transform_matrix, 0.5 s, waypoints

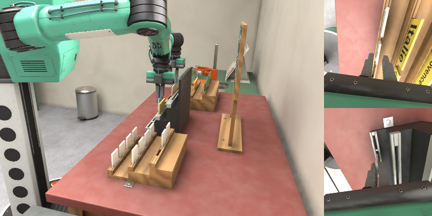R 508 -60 881, -3 -10 -99, 94 -34 0, 4. L 600 219 893, 0 0 -100, 94 -34 0, 20. Base. Camera 436 -1063 1223, 8 93 -35, 100 -8 2
right matrix: 0.343 0.939 -0.034 0.508 0.933 -0.345 -0.104 -0.060 -0.110 0.004 -0.994 0.881; gripper: 0.004
left matrix: 0.341 0.940 0.000 0.600 0.940 -0.341 -0.002 0.219 -0.002 0.001 -1.000 0.893; gripper: 0.020
base: 0.000 0.000 0.000

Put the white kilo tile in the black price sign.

right matrix: 0.342 0.939 -0.041 0.511 0.933 -0.345 -0.103 -0.059 -0.111 -0.002 -0.994 0.869; gripper: 0.000
left matrix: 0.341 0.940 0.000 0.600 0.940 -0.341 0.000 0.217 0.000 0.000 -1.000 0.865
